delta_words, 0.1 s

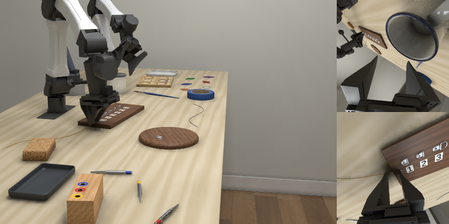R -237 406 1424, 14 99 4, 52 -11 85, 29. L -182 324 1916, 19 60 -77, 64 52 56, 75. Camera 432, 0 26 97, 100 -1 0

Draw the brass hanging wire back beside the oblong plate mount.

R left 1 up 4 away 2 tipaway 1 cw 1 tipleft 1 L right 0
